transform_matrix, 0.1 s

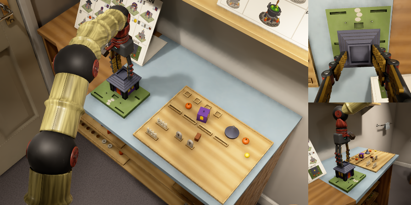R 789 79 128, 0 0 -100, 41 91 0, 57. Base. Camera -185 -347 1305, 58 18 -80, 29 -96 0
matrix: -0.913 0.409 0.004 0.789 0.409 0.913 0.003 0.079 -0.002 0.004 -1.000 0.128; gripper: 0.057
base: 0.000 0.000 0.000

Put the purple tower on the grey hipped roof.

matrix: -0.913 0.409 0.004 0.790 0.409 0.913 0.004 0.079 -0.002 0.005 -1.000 0.134
